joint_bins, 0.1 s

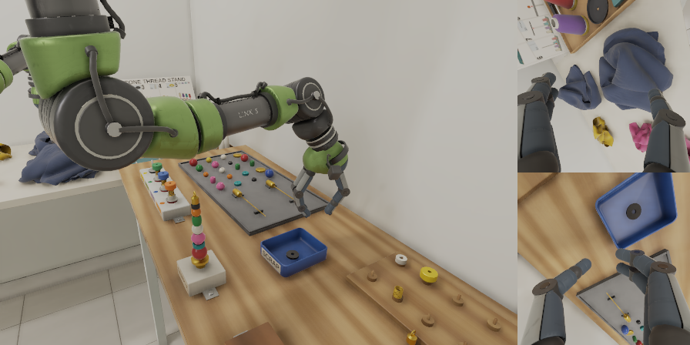R joints 25 -4 96 -22 -63 -141, 435 -418 77, -4 6 -100, -52 85 7, 35, tips 0 -27 145, 12 25 146, -12 25 147. L joints 28 8 94 -6 -108 -8, 520 466 149, 49 27 -83, -80 -25 -55, 126, tips 0 75 145, 12 -74 147, -12 -74 147. Torso joints 812. Base. Camera -157 -542 419, 84 37 -40, 41 -91 1

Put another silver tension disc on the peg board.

114 125 132 123 124 139 70 128 128 128 128 128 128 128 128 128 128 128 128 128 128 128 255 128 128 128 128 128 128 128 128 128 128 128 128 128
